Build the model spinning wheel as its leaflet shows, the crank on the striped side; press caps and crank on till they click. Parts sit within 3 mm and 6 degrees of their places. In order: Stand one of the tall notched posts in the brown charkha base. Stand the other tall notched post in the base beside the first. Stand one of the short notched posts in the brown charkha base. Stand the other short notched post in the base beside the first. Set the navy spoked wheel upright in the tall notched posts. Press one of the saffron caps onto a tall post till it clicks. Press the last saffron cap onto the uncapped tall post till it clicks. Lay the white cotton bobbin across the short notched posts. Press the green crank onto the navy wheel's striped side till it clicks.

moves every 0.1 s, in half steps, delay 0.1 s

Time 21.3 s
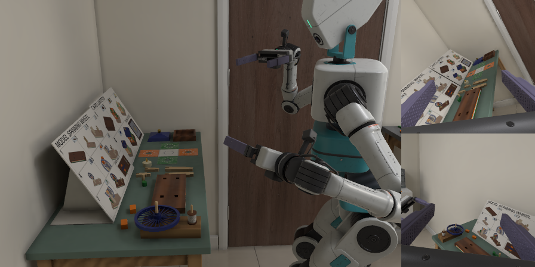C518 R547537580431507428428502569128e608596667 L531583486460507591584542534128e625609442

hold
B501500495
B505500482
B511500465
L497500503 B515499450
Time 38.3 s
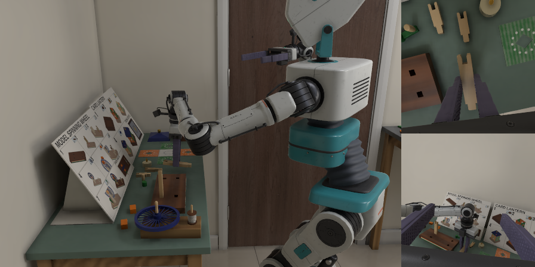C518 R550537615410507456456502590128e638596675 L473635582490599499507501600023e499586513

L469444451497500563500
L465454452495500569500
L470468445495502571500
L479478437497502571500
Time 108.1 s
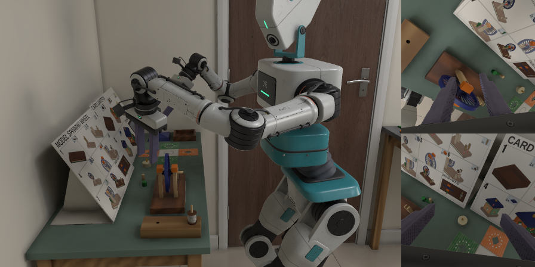C518 R455589610437571467454500589128e532585682 L458599509490594533422472556045e528562454

L539500452530428495500e598522419
L545506451532428496500e607516426
L549514450532430494500
L553518451532430494500
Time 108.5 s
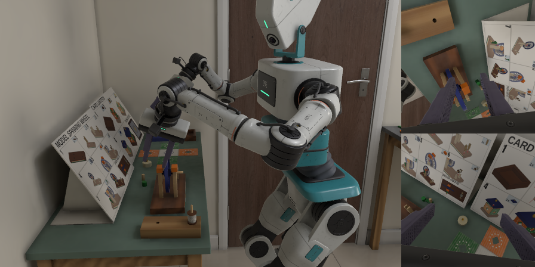C518 R455589610437571467454500589128e532585682 L466599498470585543405468499048e549567436

L555528452530430495500
L557538452530428495500
L557548454531428493500
L554556458531430493500
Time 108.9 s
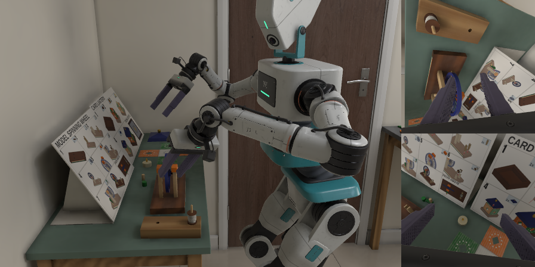C518 R455589610437571467454500589128e531585682 L478605487449577540421477443048e578564426

L546556466528438497500
L538552472523448498500
L527540482517462496500
L517526490511476497500
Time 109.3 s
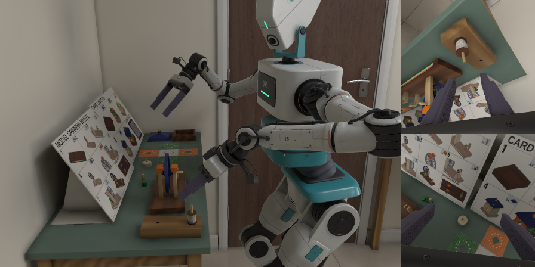C518 R455589610437571467454500589128e531585682 L488617479435571527456495410048e597555426

L507514496506488500500
L502504499
hold
hold
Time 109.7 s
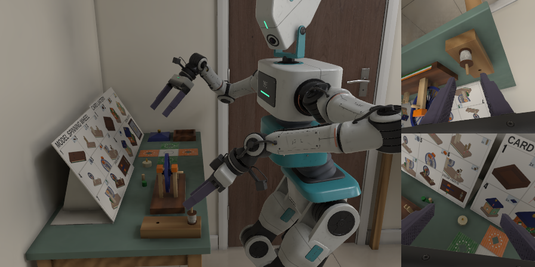C518 R455589610437571468454500589128e531585682 L491621478433570524467500406048e599553426

L498510500499500498500
L498518500
L500528500
L500532498
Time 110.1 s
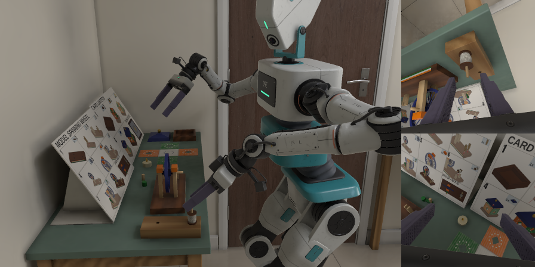C518 R455589610437571467454500589128e531585682 L490623478434571523467500406048e598554426

L500532500
L500528500
L500520500
L500510500
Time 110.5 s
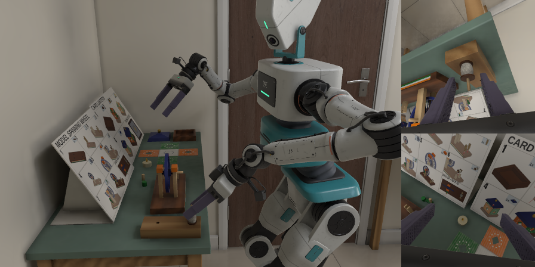C518 R455589610437571467454500589128e531585682 L490630478434571524467500406048e596556426

L500504500
hold
hold
L500500500500500500460
L500500500500500500460
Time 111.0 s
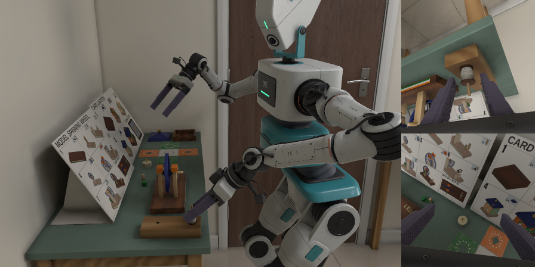C518 R455589610437571467454500589128e531585682 L490631478434571523467500406048e596557426

L500500500500500500460
L500500500500500500465
hold
hold
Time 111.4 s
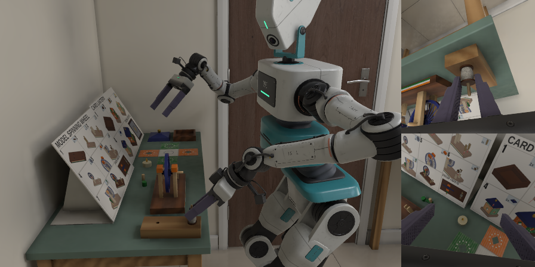C518 R455589610437571467454500589128e531585682 L490631478434571523467500406026e596557426

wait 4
L500494500
L498488500
L496478501498500500500
L493468504496502501500
L478456513489510503500
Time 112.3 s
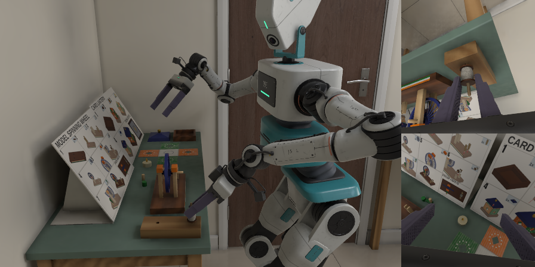C518 R455589610437571468454500589128e531585682 L490628478434571523467500406026e596556426

L463450524482516506500
L445444538473524508500
L432440549464532512500e410550504
L427438560455540514500e385548517
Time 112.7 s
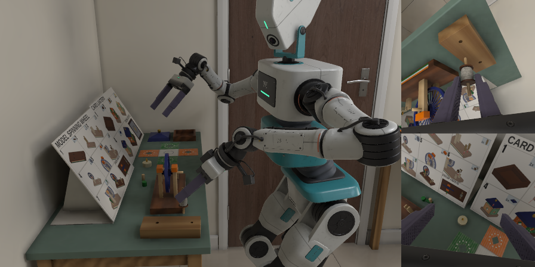C518 R455589610437571468454500589128e531585682 L482618483433572522456486411026e588562425

L429440569449544514500e374536526
L438444577447546516500e371522540
L447448582445548515500e377506548
L460456585443550515500e388494554
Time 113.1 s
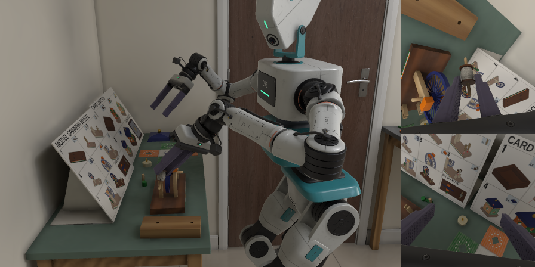C518 R455589610437571468454500589128e531585682 L467605498433572517434452442026e562570431

L472464588441552512500e396482561
L484474589439554512500e408476564
L493484587439554512500e420472565
L504496585440552510500e431472561
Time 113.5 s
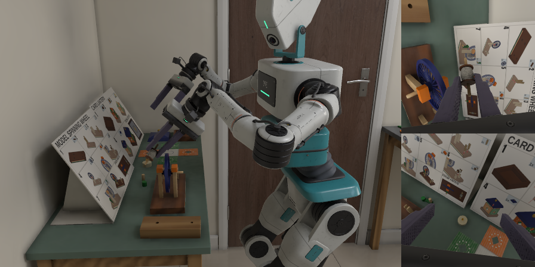C518 R455589610437571468454500589128e531585682 L461596517432572511427431498026e538566444

L512508583440552508500e438470565
Re499504498 L517520580440552508500e444470568
L522530578439554505500
L527542573439554503500
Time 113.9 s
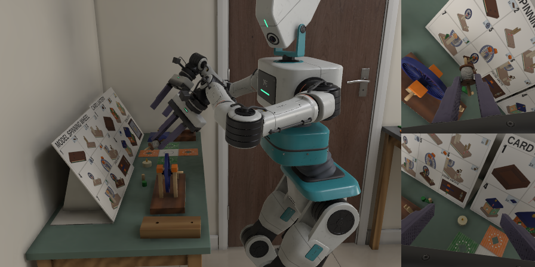C518 R455589610437571468454500589128e531586682 L463599538430571505446443562026e521558463

L531550567442552502500
L531564559444550501500
R500500500 L528570552447546497500
L523568541458538494500
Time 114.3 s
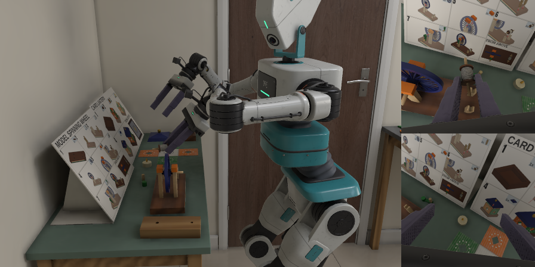C518 R455589610437571468454500589128e531586682 L469609550430571501475474593026e515556475

L516560527471528491500
L511544513484516490500
L507528506494506492500
L503514503499502496500
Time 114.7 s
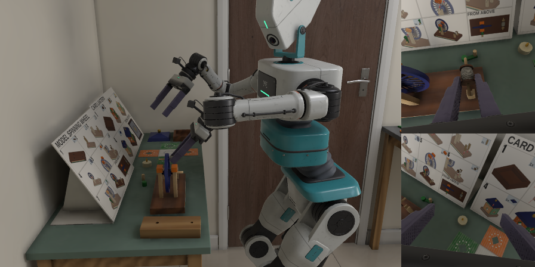C518 R455589610437571468454500589128e531586682 L473622557434575498495499600026e512558485

hold
hold
L500502500500500494500
L500504500500500490500
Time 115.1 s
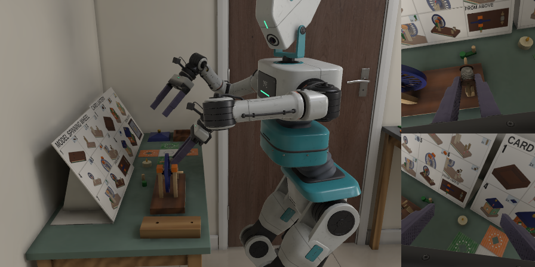C518 R455589610437571467454500589128e531586682 L473624557435576498496500600026e512558485

L500506500501500486500
L500508500500500484500
L500510500499502485500
L498510500500502492500
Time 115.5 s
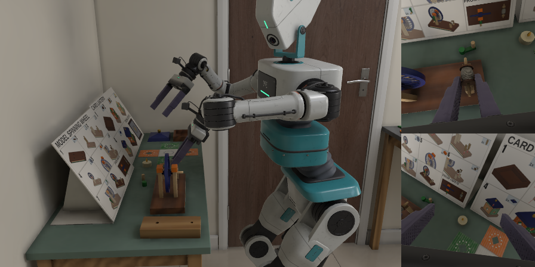C518 R455589610437571468454500589128e531586682 L473625557443582498496500600026e513558484

L496506499500500498500
L496502499501500502500
L496504499500500508500
L496506499499500514500
